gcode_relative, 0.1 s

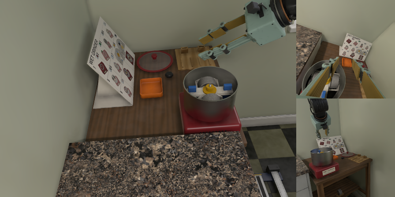R 673 426 351, 32 74 -59, 93 -14 33, 57. Camera -89 592 850, 72 6 -69, -1 -100 -10

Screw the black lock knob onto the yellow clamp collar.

G91 G1 X10.4 Y4.7 Z-9.6 A-1.8 B-4.4 C6.2 S57.1
